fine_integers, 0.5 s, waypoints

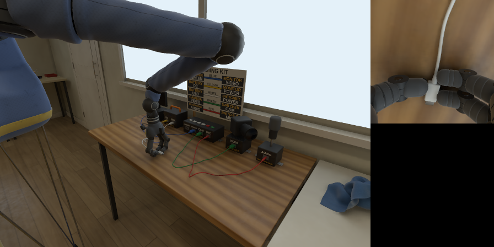R 534 -329 -1, 2 -9 -100, 100 -9 3, 10, tips 0 -17 155, 15 15 156, -15 17 157. Base. Camera -228 -840 540, 84 39 -38, 42 -91 -1
53408,-32917,-124,22630,20617,-749,1007,0,-1685,15477,1517,1454,15565,-1517,1691,15722,0,0,0

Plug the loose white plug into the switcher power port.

53349,-32904,-32,22601,20634,-788,0,0,-501,15029,1517,578,15418,-1517,542,15370,-2,-6,-1
